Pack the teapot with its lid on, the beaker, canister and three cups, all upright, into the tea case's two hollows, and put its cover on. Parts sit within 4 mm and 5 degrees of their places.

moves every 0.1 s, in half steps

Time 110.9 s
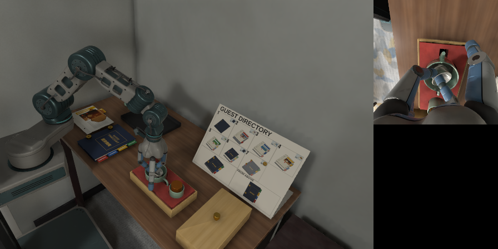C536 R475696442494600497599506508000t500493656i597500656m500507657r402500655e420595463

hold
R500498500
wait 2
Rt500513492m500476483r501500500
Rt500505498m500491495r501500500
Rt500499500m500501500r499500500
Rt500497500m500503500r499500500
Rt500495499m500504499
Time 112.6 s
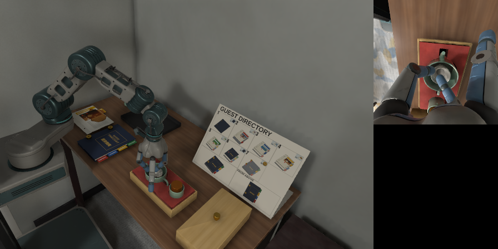C536 R476696442495600497600506508011t500485657i621500641m500515657r379500641e420595463

R500492500
R500490500r498500498
R500484500
R500480500i501500499
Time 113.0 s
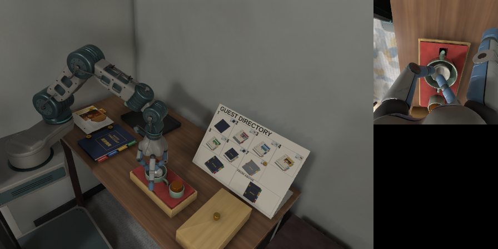C536 R476693442495600497600506508012t500485657i623500639m500515657r376500639e419594463

R500474500
R500468500
R502470500
R500476500
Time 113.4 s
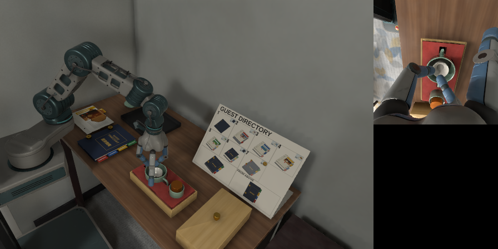C536 R476687442495600497600506508012t500485657i624500638m500516657r376500638e417592464

R500484500
R500488500
hold
R500498500
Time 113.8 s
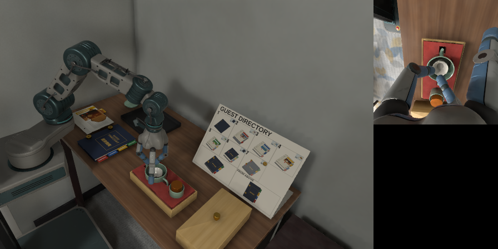C536 R476685442494600497600506508012t500485657i624500638m500516657r376500638e416591464

hold
hold
R496500514500500496500t500489500m500510500
R489498528502502490500
R483496547504504484500
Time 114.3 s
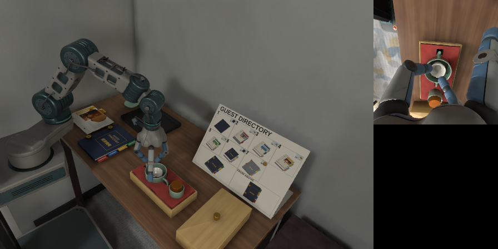C536 R474685446499600498600501507029t500475657i624500638m500523657r376500638e414590465

R478496561505506478500
R472498581509506472500
R465496595513506468500
R463496603517506469500
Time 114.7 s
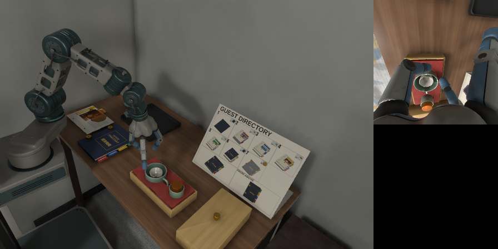C536 R469684464519598505598481502033t500474657i624500638m500525657r376500638e398584471

R463498605519506473500
R465498605521506477500e425492518
R465498605523506479500e435492516
R463500605525506483500e448496512
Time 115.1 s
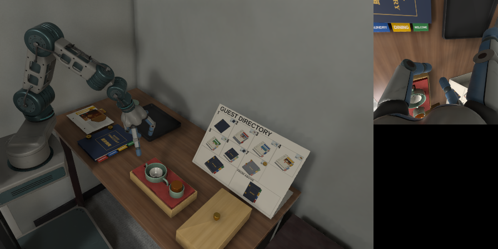C536 R462684486536592518593465493033t500474657i624500638m500525657r376500638e382581475

R467502605524504489500e462496513
R465502607524502495500
R465500607522502499500
R467502605520504503500
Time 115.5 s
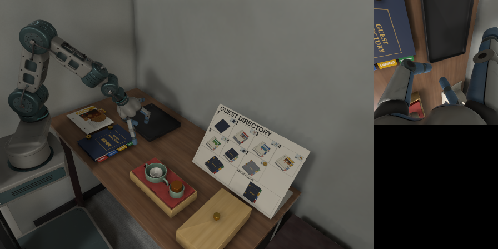C536 R455684509540586531592464485033t500474657i624500638m500525657r376500638e376581479

R467502605518504507500
R467502607514502510500
R469502607510502512500
R469504607506502514500
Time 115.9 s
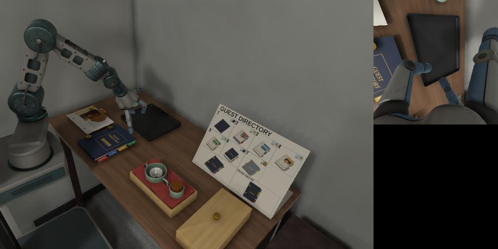C536 R447685531534586538594473479033t500474657i624500638m500525657r376500638e375582484

R467504607504504516500
R467506607499504520500
R469506607495504520500
R471508607491504520500
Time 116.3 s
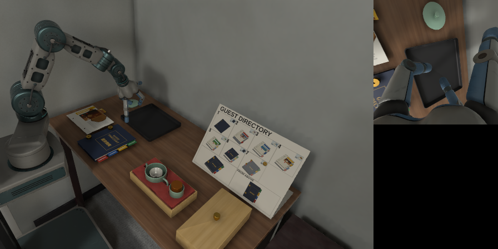C536 R440686553523591535596485476033t500474657i624500638m500525657r376500638e378585494

R469508609489506520500
R469510609485506520500e522544573
R469512609483506518500
R469516605481506517500
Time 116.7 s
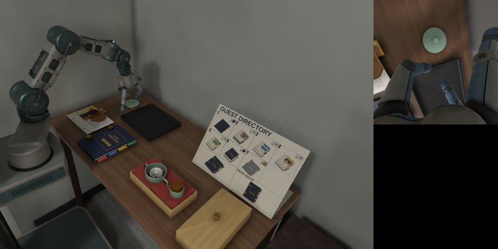C536 R433688576511597523596496473033t500474657i624500638m500525657r376500638e383593509

R473518599482506515500
R477520585484506512500
R482518569486504508500
R489516548490502506500
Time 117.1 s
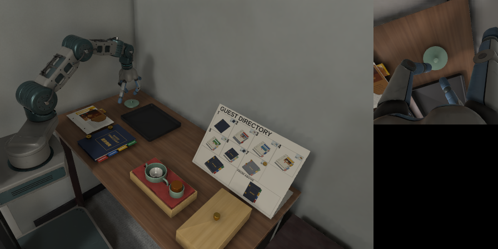C536 R428693592504599510595500469033t500474657i624500638m500525657r376500638e389607525

R495514530494502504500
R498508514
hold
hold
